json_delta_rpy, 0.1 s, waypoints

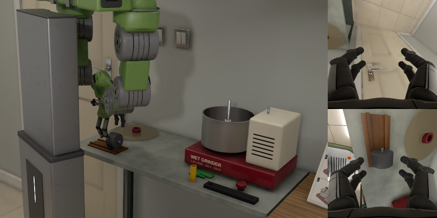R 303 324 102, 30 14 -94, 90 28 33, 83, tips 18 -50 147, 18 50 147, -18 50 147, -18 -50 147. L 259 667 384, 15 40 -91, -51 81 27, 85, tips 19 50 147, 18 -50 147, -18 -50 147, -18 50 147. Base. Camera -639 -1288 784, 58 76 -30, 80 -60 3

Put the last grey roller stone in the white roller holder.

{"right": {"position": {"x": 12.2, "y": 4.6, "z": -36.2}, "grip": 0.57, "thumb": {"thumb_x": 0.0, "thumb_y": 6.0, "thumb_z": 0.0}, "index": {"index_x": 0.0, "index_y": -6.4, "index_z": 0.0}, "middle": {"middle_x": 0.0, "middle_y": -6.9, "middle_z": 0.0}, "ring": {"ring_x": 0.0, "ring_y": 6.8, "ring_z": 0.0}}, "left": {"position": {"x": -0.1, "y": 0.1, "z": 0.0}, "thumb": {"thumb_x": 0.0, "thumb_y": 0.4, "thumb_z": -0.1}, "index": {"index_x": 0.0, "index_y": -0.5, "index_z": 0.0}, "middle": {"middle_x": 0.0, "middle_y": 0.3, "middle_z": 0.0}, "ring": {"ring_x": 0.0, "ring_y": 0.4, "ring_z": -0.1}}, "base": {"forward": 0.0, "left": -0.4, "turn_left": 0.0}}
